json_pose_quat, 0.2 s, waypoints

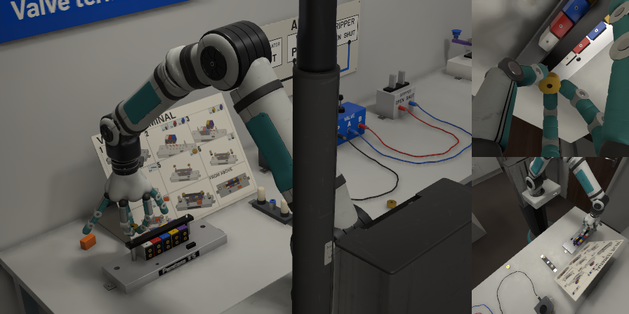R 613 63 121, 1 -1 -100, -97 23 -1, 20, tips 0 -18 147, 89 -29 145, 10 14 147, -11 15 147, -100 -33 140. Base. Camera -527 703 935, 68 -57 -45, -66 -75 -3
{"arm": {"position": [0.613, 0.063, 0.121], "rotation": [0.001, -0.622, 0.783, -0.007], "gripper": 0.020, "thumb": [0.000, -0.018, 0.147], "index": [0.089, -0.029, 0.145], "middle": [0.010, 0.014, 0.147], "ring": [-0.011, 0.015, 0.147], "little": [-0.100, -0.033, 0.140]}, "base": [0.000, 0.000, 0.000]}

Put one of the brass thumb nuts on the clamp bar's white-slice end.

{"arm": {"position": [0.617, 0.068, 0.112], "rotation": [-0.003, -0.656, 0.755, -0.002], "gripper": 0.005, "thumb": [0.000, -0.009, 0.142], "middle": [0.005, 0.006, 0.142], "ring": [-0.005, 0.008, 0.142]}}
